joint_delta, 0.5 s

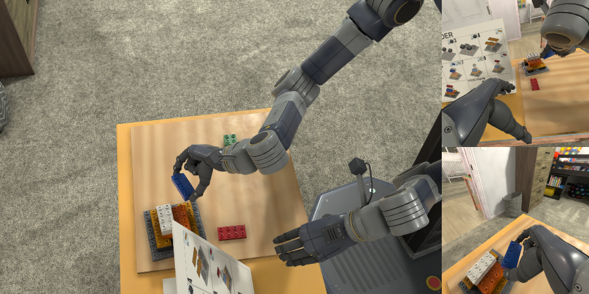R joints -3 46 -43 75 -20 -103 125, 616 -93 105, 57 9 -82, 16 -99 0, 40, tips 15 8 125, 15 81 125, 6 45 63, -10 43 56, -22 42 51. L joints -56 24 67 125 7 -101 -4, 430 121 119, 1 -42 -91, -100 -1 0, 96, tips 15 12 123, 21 -106 124, 4 -106 125, -13 -107 122, -28 -104 102. Torso joints 491. Base. Camera 769 516 1103, -21 -55 -81, -93 37 0

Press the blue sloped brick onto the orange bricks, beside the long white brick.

R311650574171510473687485t501516499i501485498m500500500r500500500l501500500 L500500500500500500500500 B500500500
